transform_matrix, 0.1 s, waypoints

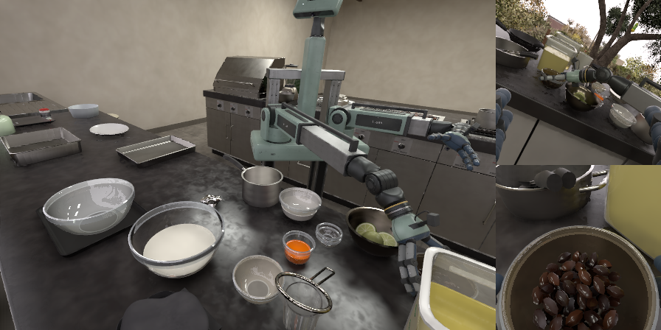R 914 43 48, 78 25 -57, 31 -95 0, 126, tips 0 -81 141, 12 80 143, -12 80 143. L 546 332 208, 69 -72 -7, -63 -64 43, 126, tips 0 75 145, 12 -74 147, -12 -74 147. Camera 1262 -418 492, -90 7 -42, 6 100 3
right matrix: 0.545 0.308 0.780 0.914 0.178 -0.951 0.252 0.043 0.819 0.002 -0.573 0.048; gripper: 0.126; thumb: 0.000 -0.081 0.141; index: 0.012 0.080 0.143; middle: -0.012 0.080 0.143
left matrix: 0.358 -0.630 0.689 0.546 0.255 -0.643 -0.722 0.332 0.898 0.434 -0.069 0.208; gripper: 0.126; thumb: 0.000 0.075 0.145; index: 0.012 -0.074 0.147; middle: -0.012 -0.074 0.147

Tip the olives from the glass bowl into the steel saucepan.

right matrix: 0.553 0.307 0.775 0.914 0.180 -0.952 0.249 0.043 0.814 0.002 -0.581 0.048; gripper: 0.121; thumb: 0.000 -0.069 0.145; index: 0.012 0.069 0.147; middle: -0.012 0.069 0.147
left matrix: 0.358 -0.631 0.689 0.545 0.255 -0.643 -0.722 0.332 0.898 0.434 -0.070 0.209
